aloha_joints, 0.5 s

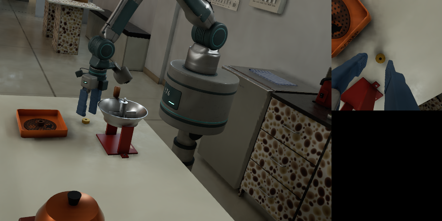R joints -9 51 103 0 26 -111, 568 85 51, 0 0 -100, -87 -49 0, 48. Torso joints 266. Camera 1035 1236 580, -54 -77 -35, -84 49 22
[-0.157, 0.882, 1.798, -0.003, 0.458, -1.929, 0.54, 0.266]

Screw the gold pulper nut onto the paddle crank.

[-0.151, 0.947, 1.767, 0.016, 0.422, -1.933, 0.41, 0.266]
